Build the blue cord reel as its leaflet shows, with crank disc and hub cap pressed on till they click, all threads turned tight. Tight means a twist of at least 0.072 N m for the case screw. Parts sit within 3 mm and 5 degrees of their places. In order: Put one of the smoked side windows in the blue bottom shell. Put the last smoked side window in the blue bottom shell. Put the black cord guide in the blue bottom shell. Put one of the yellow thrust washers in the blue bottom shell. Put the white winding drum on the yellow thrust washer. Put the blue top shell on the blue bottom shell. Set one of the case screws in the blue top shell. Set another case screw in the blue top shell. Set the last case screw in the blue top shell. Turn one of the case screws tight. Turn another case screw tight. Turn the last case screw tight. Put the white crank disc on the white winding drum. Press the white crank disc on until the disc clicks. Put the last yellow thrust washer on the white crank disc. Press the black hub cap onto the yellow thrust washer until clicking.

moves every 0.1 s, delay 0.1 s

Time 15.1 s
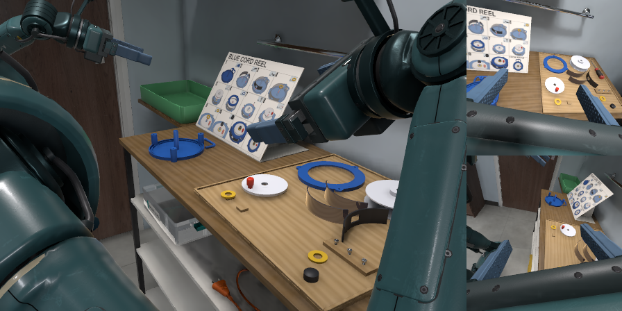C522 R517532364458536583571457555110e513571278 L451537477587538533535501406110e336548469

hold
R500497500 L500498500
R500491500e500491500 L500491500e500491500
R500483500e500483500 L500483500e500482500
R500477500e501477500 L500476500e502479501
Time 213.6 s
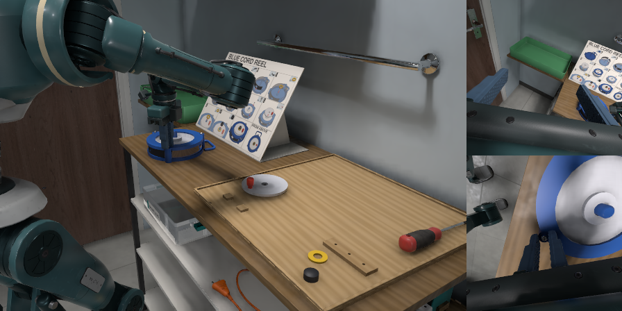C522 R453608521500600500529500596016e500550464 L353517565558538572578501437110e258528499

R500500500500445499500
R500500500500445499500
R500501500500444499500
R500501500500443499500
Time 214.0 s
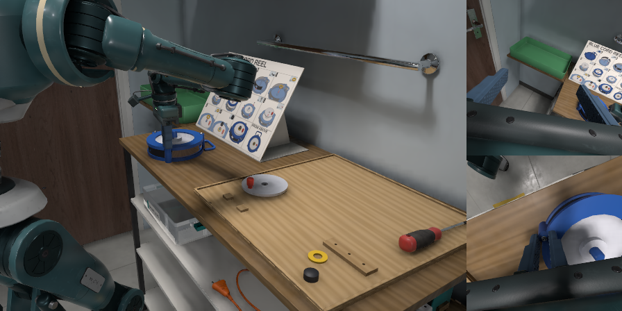C522 R453608521500600500451500587016e501546465 L353517565558538572578501437110e258528499

R500501500500444499500
R500500500500444498500
R500500500500444499500
R500500500500447499500
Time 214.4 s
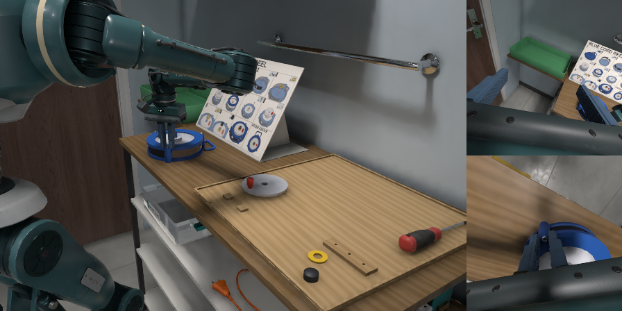C522 R453608521500600500403500523016e501543466 L353517565558538572578501437110e258528499

R501500500500467499500
hold
R500500500500498500500
hold
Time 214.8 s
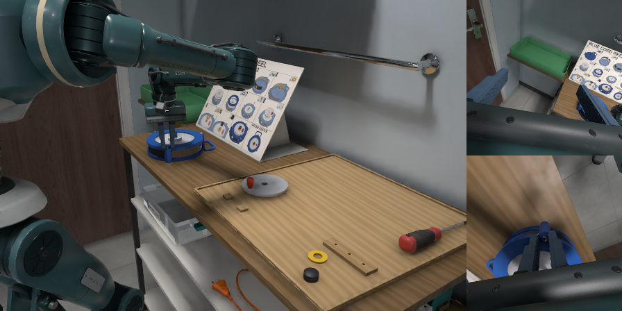C522 R453608521500600500404500473016e501541467 L353517565558538572578501437110e258528499

hold
hold
R500499500500500500484
hold
hold
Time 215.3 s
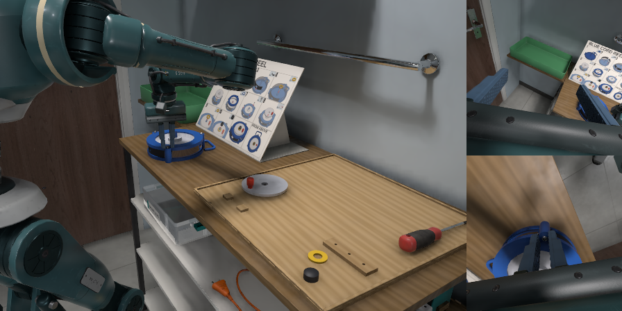C522 R453608521500600500404500473011e501541467 L353517565558538572578501437110e258528499

R500500500
R500500500500504500500
R500500500500524500500
R499500500500546501500
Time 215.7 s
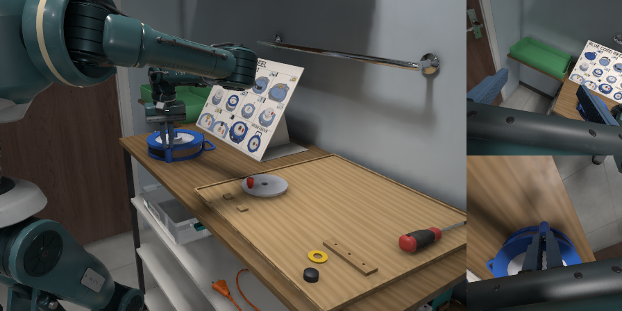C522 R453608521500600500402500479008e501542467 L353517565558538572578501437110e258528499

R499500500500557502500
R499500500500559502500
R500500500500559501500
R500500500500559501500
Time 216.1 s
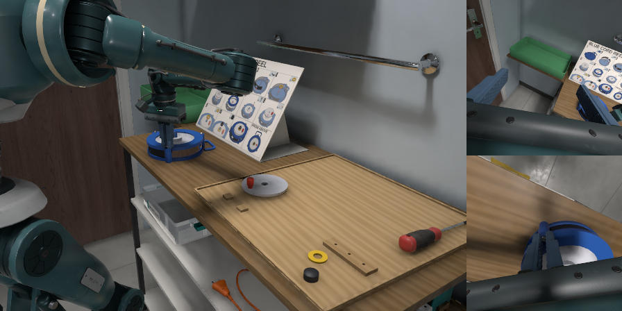C522 R453608521500600500412500548008e501544466 L353517565558538572578501437110e258528499

R500500500500560502500
R500500500501560502500
R500500500501559501500
R499500500500559501500
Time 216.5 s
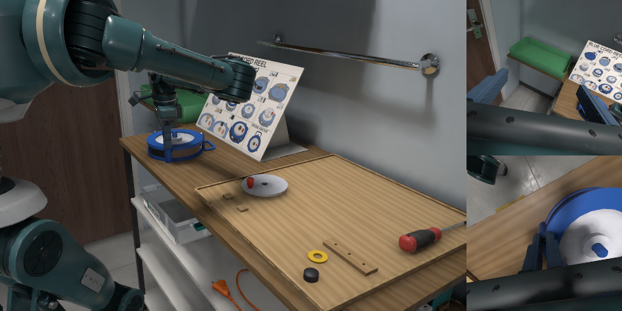C522 R453608521500600500479500598008e500548465 L353517565558538572578501437110e258528499

R499500500500559501500
R500500500500559501500
R500500500500560502500
R500500500500560502500
